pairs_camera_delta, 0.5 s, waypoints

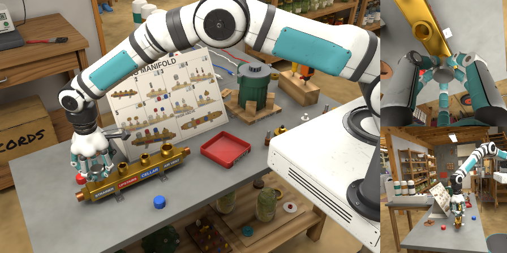R -265 127 979, 4 81 59, -75 41 -52, 34, tips 0 -24 146, 22 -8 146, 16 20 146, -15 21 146, -25 -7 146. Base. Camera 783, -4 -81 -59

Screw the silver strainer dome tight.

position x=-1 y=-1 z=+1 rotation rx=+2.6 ry=+47.9 rz=+34.7 grip=-15 thumb thumb_x=+0 thumb_y=+31 thumb_z=-20 index index_x=-38 index_y=+13 index_z=-30 middle middle_x=-26 middle_y=-30 middle_z=-29 ring ring_x=+24 ring_y=-34 ring_z=-30 little little_x=+40 little_y=+8 little_z=-30 | base forward=+0 left=+0 turn_left=+0.0
